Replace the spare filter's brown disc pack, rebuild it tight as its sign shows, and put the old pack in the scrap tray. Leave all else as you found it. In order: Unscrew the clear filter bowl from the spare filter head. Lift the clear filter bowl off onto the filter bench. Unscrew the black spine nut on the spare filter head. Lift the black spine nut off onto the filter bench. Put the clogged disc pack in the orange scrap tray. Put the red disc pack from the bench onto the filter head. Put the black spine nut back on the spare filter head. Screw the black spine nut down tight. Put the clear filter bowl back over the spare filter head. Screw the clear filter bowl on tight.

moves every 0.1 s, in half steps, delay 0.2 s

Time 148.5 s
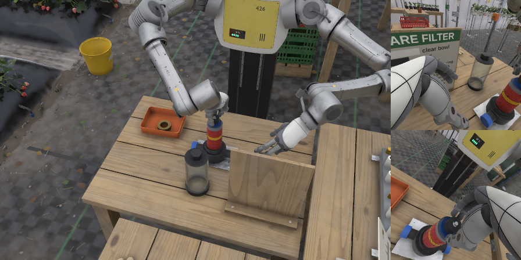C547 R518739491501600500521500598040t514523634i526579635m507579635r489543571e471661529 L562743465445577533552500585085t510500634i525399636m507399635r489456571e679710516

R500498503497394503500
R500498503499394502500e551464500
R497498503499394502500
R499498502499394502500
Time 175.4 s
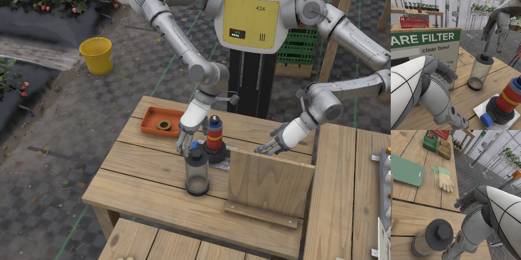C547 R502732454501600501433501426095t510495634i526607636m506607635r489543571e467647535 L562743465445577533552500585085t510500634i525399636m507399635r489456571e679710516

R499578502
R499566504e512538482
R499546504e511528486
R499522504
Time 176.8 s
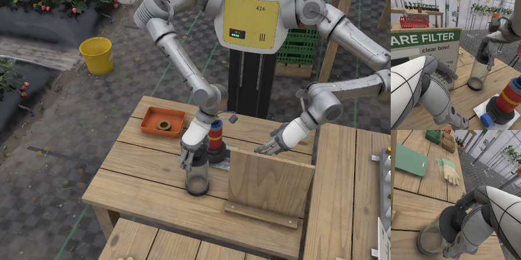C547 R502751454501600500433501426077t511504634i526597635m506597635r489543571e469657530 L562743465445577533552500585085t510500634i525399636m507399635r489456571e679710516

Rt502533497i499482500m500482498r500500497
Rt503548491i498475498m500475495
R499494502500498500500t503547491r500500497
R499468502500492500500t504548490i498475498m500475495r500500497
R497438503498486499500t503548490r500500497
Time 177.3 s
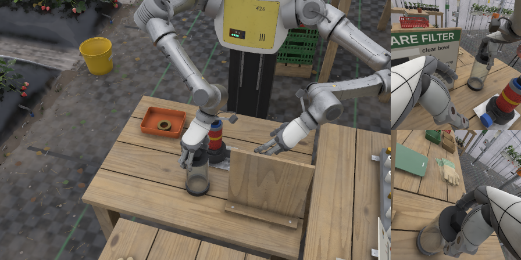C547 R502751454500600501434501425073t511506634i526595636m507595635r489543568e469657531 L562743465445577533552500585085t510500634i525399636m507399635r489456571e679710516

R498410506498480499500t503547490i498474497r500500497
R498394506500474500500t503545491i497475498m499476495r500501497
R497388503500472500500t503544492i497476498r500501497
R499390502500474500500t503542492i498478498m499478496r500501497
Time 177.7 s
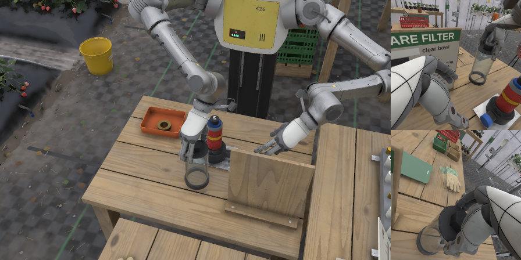C547 R502734454501600500445500416073t511506634i527595636m507595635r489544564e463647537 L562743465445577533552500585085t510500634i525399636m507399635r489456571e679710516

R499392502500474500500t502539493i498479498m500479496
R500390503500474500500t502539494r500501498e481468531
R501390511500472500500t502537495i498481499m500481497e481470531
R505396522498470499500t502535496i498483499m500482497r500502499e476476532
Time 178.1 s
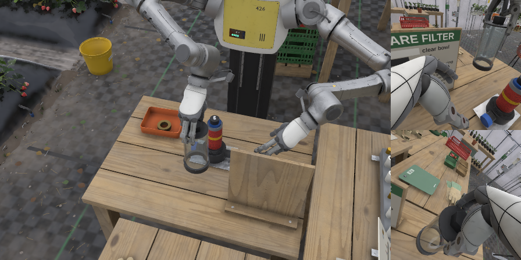C547 R502710454500600500464500407073t511506634i526595635m507595635r489545561e457639545 L562743465445576533552500585085t510500634i525399636m507399635r489456571e679710516

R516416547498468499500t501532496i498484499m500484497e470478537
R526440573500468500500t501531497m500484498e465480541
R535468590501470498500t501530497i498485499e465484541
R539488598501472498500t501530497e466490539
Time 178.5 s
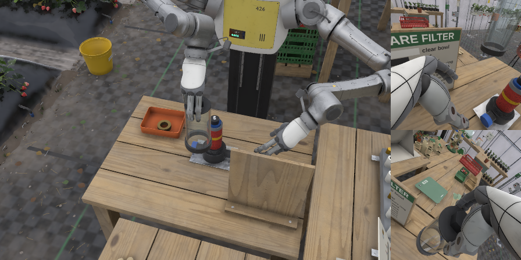C547 R506692463500600499487499401073t511505634i526595635m507595635r489547560e451632554 L562743465445577533552500585085t510500634i525399636m507399635r489456571e679710516

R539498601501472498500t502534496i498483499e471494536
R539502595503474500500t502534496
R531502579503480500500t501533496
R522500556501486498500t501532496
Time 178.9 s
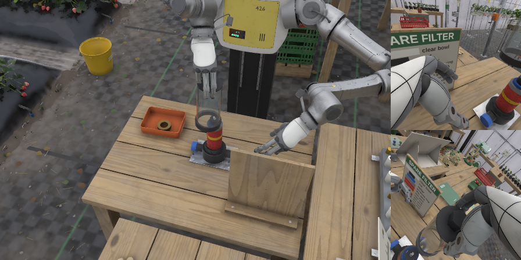C547 R515691484500600499508499400073t511506634i526595635m507594635r489547560e444629563 L562743465445577533552500585085t510500634i525399636m507399635r489456571e679710516

R510502532t501532496
Rt501532497
Rt501531497i499484500
Rt501531497m500486498
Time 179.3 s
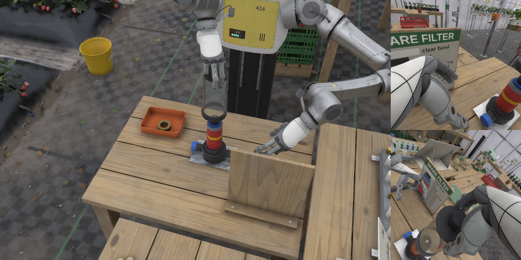C547 R518691492500600499515499401073t511506634i526595635m507594635r489547560e442629566 L562743465445577533552500585085t510500634i525399636m507399635r489456571e679710516

R500500503t501528498i499485500m500487498
R502524504t500524498i498488499m500489498
R501552506t500521499i498489500m500491499
R499576504t500520499e502522476
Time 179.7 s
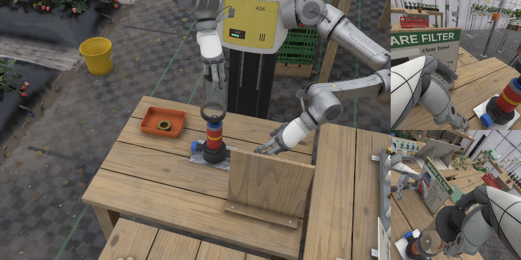C547 R518694491501600500514500401073t511505634i527595636m507594635r489547560e442630565 L562743465445577533552500585085t510500634i525399636m507399635r489456571e679710516

R499590502t500519499i499490500m500492499e505526471
R499598504t500518500e505534465
R499596504t500519500e505538463
R499588504t500519500e506538464
